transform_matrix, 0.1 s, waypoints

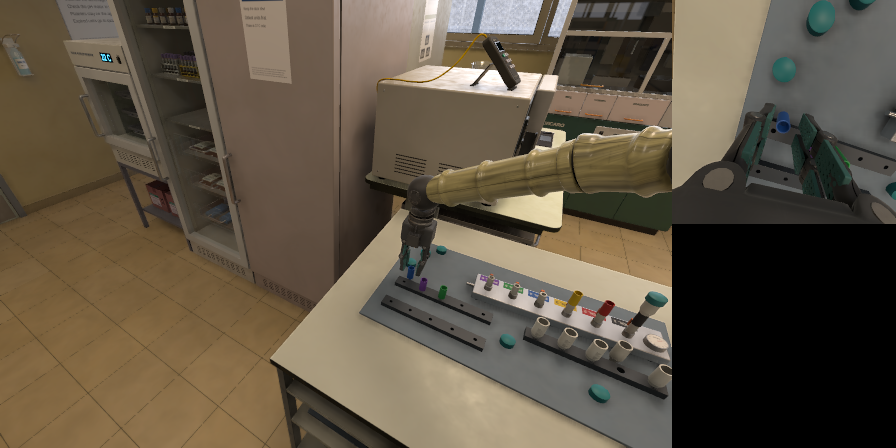R 843 -120 73, 0 0 -100, -38 -93 0, 34. Base. Camera 138 11 672, 82 11 -56, 13 -99 0
matrix: 0.926 -0.379 0.000 0.843 -0.379 -0.926 -0.003 -0.120 0.002 0.003 -1.000 0.073; gripper: 0.034
base: 0.000 0.000 0.000

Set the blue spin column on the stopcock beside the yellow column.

matrix: 0.926 -0.377 0.009 0.843 -0.377 -0.926 -0.006 -0.120 0.011 0.002 -1.000 0.055
